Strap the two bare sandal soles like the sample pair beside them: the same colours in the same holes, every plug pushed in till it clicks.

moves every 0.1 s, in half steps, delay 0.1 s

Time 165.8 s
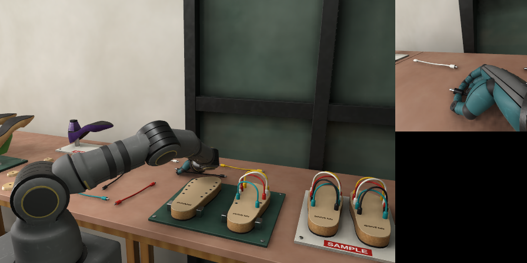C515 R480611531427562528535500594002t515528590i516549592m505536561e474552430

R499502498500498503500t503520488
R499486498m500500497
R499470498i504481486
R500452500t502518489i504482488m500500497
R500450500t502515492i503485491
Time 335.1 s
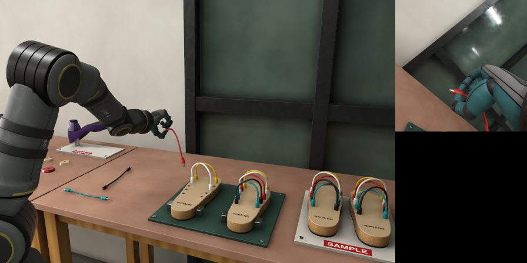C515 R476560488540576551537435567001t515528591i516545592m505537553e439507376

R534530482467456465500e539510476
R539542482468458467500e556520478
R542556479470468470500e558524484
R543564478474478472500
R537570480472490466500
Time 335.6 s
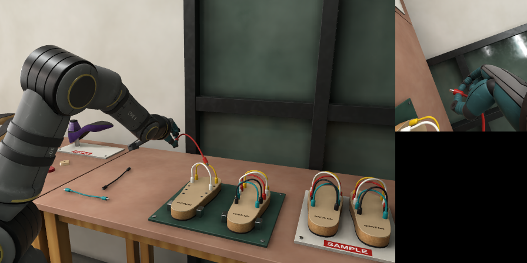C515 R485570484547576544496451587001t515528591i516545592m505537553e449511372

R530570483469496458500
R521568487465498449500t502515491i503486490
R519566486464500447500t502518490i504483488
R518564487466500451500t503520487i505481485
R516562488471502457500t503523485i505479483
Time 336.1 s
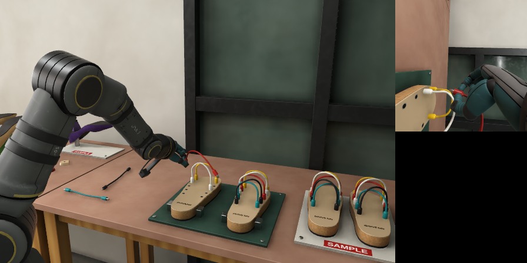C515 R491585480572564528481478596001t515528591i516545592m505537553e446512381

R511554492480502473500t504525482i506478480
R506540495489502486500t504525483i506478481
R503522498t503521487i505481485m500501499
R500508500499500498500t502517490i504484488
R500502500t501514492i503487491
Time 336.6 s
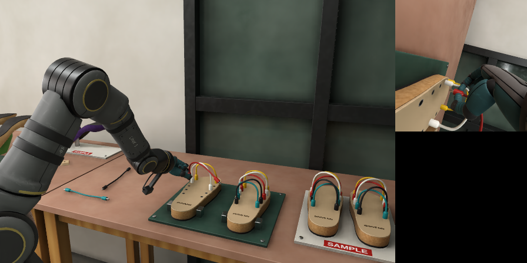C515 R493593479580556522480489597001t515528591i516545592m505538552e447514386

hold
hold
hold
hold
hold
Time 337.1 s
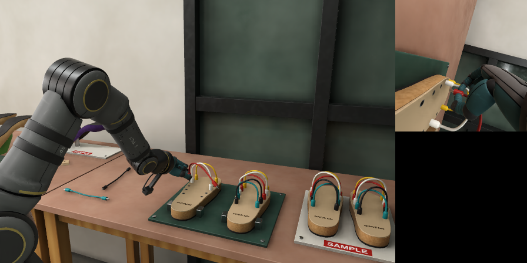C515 R493593479580556522480490597001t514528591i516545592m505538552e447514386

hold
hold
hold
hold
R500502500
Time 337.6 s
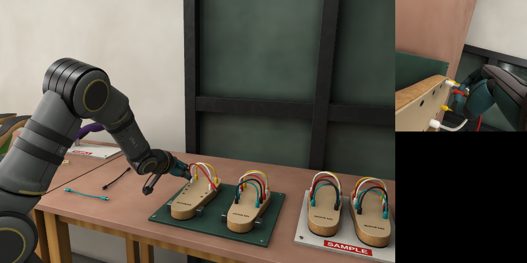C515 R493593479580556522480490597001t514528591i516545592m505538552e447514386

R501508502497500502500
R500514503492500503500
R500518503491500504500
R500520503492500503500
R500518500
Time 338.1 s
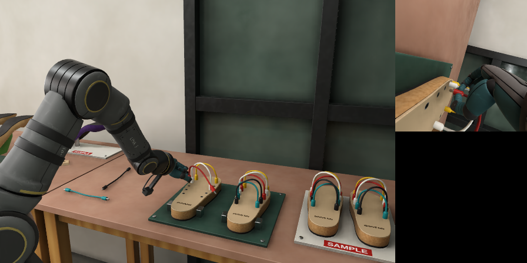C515 R493595479579558520480493598001t514528591i516545592m505538552e447515388

R500516500
R500512500498500501500
R500512500
Rt502515492i503486490m500499501
Rt503518490i504483488
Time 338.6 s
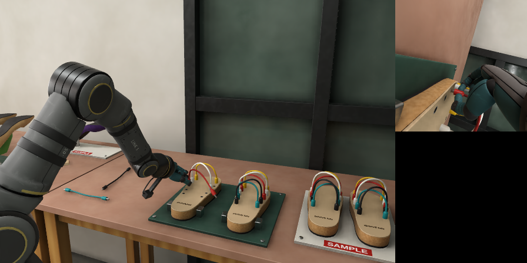C515 R492598479578559519480495598001t513528590i516546592m505538552e448516389

R502504499t504520488i505481485
Rt504522485i505479482
Rt505524483i506478480
Rt505526480i506476477
hold
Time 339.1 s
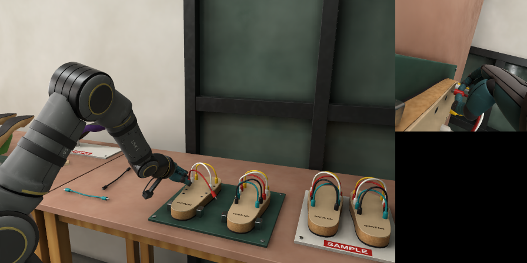C515 R492598479578559519480494598000t513528590i516546592m505537552e448516389

hold
R500506497
R501508494e512504496
R501512494e513506498
R501516494
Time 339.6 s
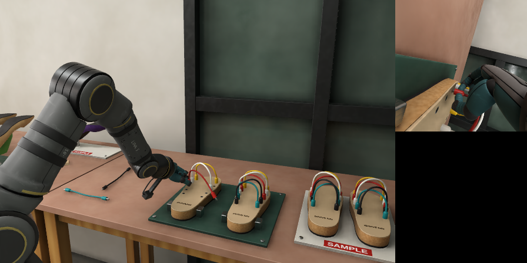C515 R492598479578559519480494598000t513529590i515546593m505537553e448516389

R500518497
R500518497
hold
hold
hold
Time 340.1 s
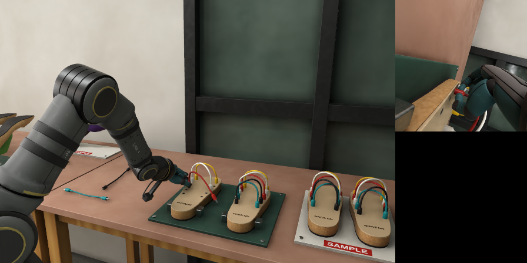C515 R492600479578559520480494598000t513530590i515546593m505537553e450517389

hold
hold
R502506499t505521486i506478482
R500500500t502509496i502490495
Rt500499500i500500501
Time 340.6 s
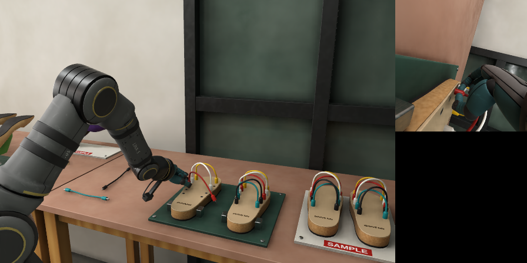C515 R492600479578559519480494598000t513529590i515546593m505537553e449517389

R500498500t500499500i500501500
R493496498t500498499i500502500
R485490496t500498499i500502499
R472478493502504503500t500496499i499506499m500500501
R467464492503510508500t500495500i499508499m500499505
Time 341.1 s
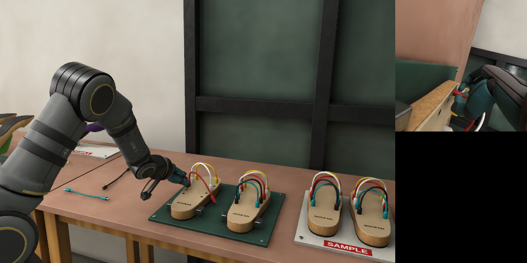C515 R491599478578559519480495598004t513526590i515549593m505537553e448516389

R471448494503522515500t501497500i499506499m500498506
R479438498504532522500t501499501m500499506
R486440501504532522500m500500505
R491452502504524519500m500501504
R496472501501514512500
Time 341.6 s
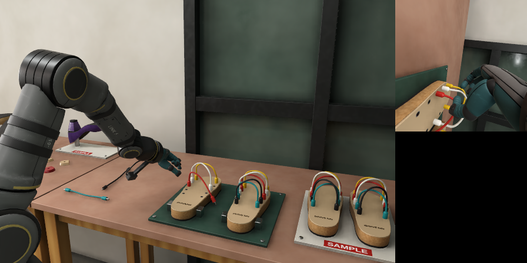C515 R485588477573568507499491600010t514523591i514556592m505536560e438510386

hold
hold
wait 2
Rt501500501i500501502
Rt501495507i499507509
Rt500483513i498520513
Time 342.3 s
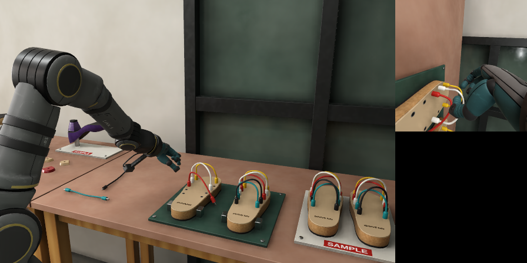C515 R485585477570571504503490599011t514523591i514556592m505537562e435509385

Rt500473512i499526510
Rt499473506i500523503
Rt498482500i500514499
Rt498491499i500506499
hold
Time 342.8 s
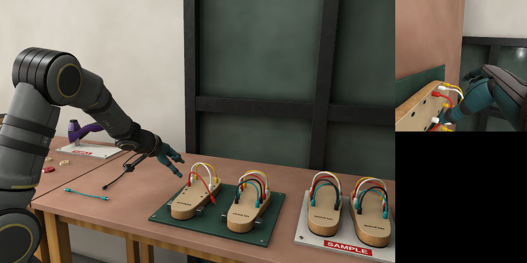C515 R485585477570571504503490599056t514493604i513587604m505537562e436509386

hold
R506496498505500504500t500510501i500495501
R512492493509500508500t500513501i500490501
R521486487515498517500t500514501i500489501
R527482483518498521500t500512500i500487500
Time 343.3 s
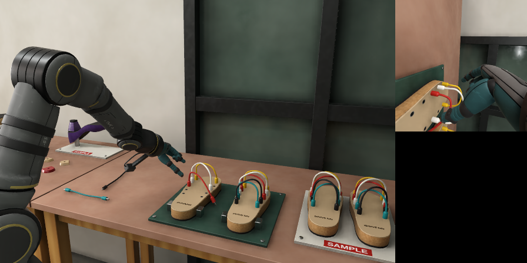C515 R486584476567574508504486599044t513502605i513579605m505537562e436509384

R532480479518498524500t500512500i500487500
R535480477513498528500t500512500i500488500
R536478478510498530500t500511500i500488500
R535480479506500528500t500509500i500488500
R531484482502502526500t500508500i500489500
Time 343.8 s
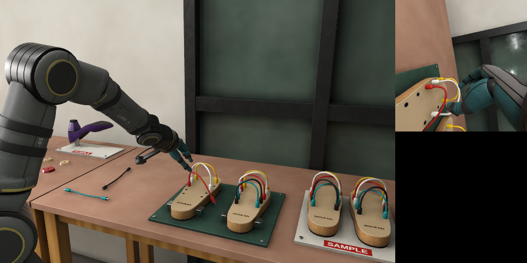C515 R493580472551585516506478597018t513518605i513561605m505537562e437507378

R527486485498504521500t500503500i500495500
R524484489497506520500t500504500i500496500
R526488488494508519500t500505499i501495499
R529496486491512522500t502520493i503480493m500500498
R531506485487516522500t500503499i500497499m499500500e493512535
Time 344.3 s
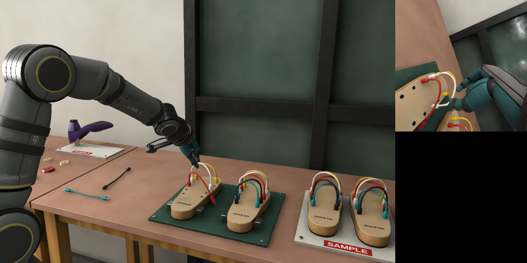C515 R498578469538592513513481597007t513525604i513552605m505537562e434507381

R533516483484520522500t499497501i499505502m500500501
R534526485481524519500t499492503i498510503m500500501
R535536484479528515500
R534544485478532514500
R532552486477534509500
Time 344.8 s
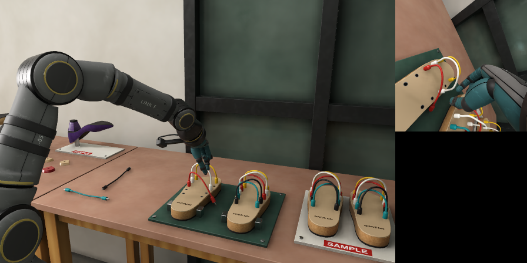C515 R505584465524597492533499594007t513525605i513553605m505537562e434512392

R529558486478536507500
R523562491482530503500
R515560494487524499500
R509550496
R503538498497506500500
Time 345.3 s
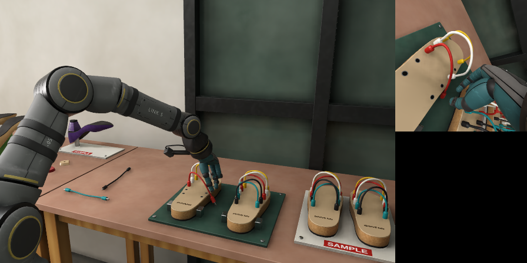C515 R509597462518595476552512585008t513525605i513553605m505537562e434520403

R502522499
hold
hold
hold
R500488500
R500478500
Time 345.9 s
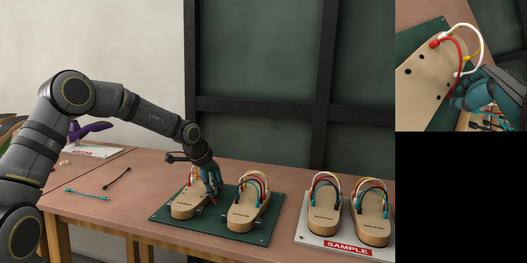C515 R509600462517595476553512584008t513525605i513553605m505537562e434520404

R498470501
R497472502
R498484504
R500498503
R501506502
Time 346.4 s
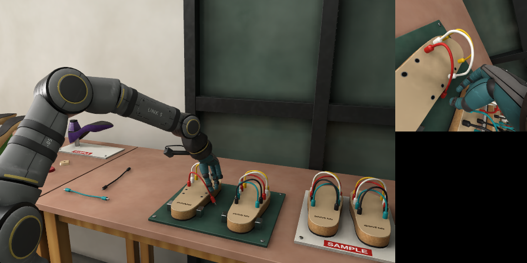C515 R509595463518595476553512584008t513525605i513553605m505537562e434519403

hold
hold
hold
R497508500
R494518499
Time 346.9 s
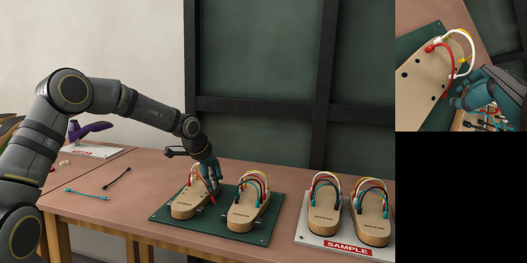C515 R509596463518595476553512584008t513525605i513553605m505537562e434519403

R491524502
R490524503t500504500i500498500
R490520503t500506500i500496501
R491516504t500506500
Rt500506500i501494500
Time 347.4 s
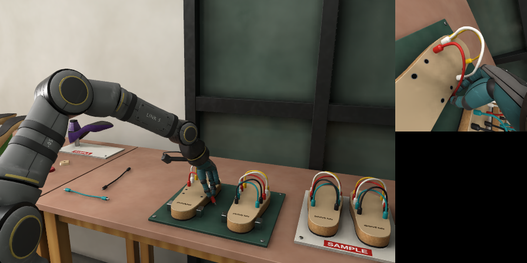C515 R507600463518595476553511584003t513529605i513551606m505537562e433520404

Rt500506500i501492499
Rt500506500i501492499
Rt500506499i500497499
Rt501507499
R494504499t502508498i502489497
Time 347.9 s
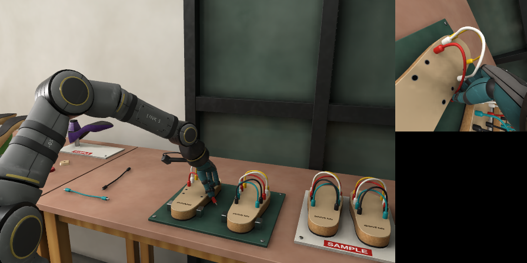C515 R507601463517596476553511584000t512534605i513548607m505537562e433520404

Rt502518494i503481493m500500498
R494500499500498500500t504526488i506472487m500500497
R494488502502498503500t503527487i505470485
R495470504504498505500m500500497
R499442506506496508500
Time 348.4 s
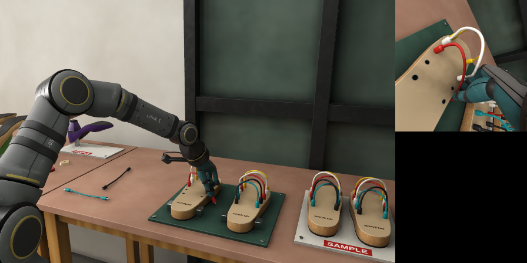C515 R507600463516596476553512584000t512536605i513548607m505537560e433520404

R503422508508496511500m500500497
R514424509512496516500t503523489i505473487
R528436514517494523500t502516493i503480492m500500497
R541458529523492531500t502513495i503483494
R546478543527492537500m500500498
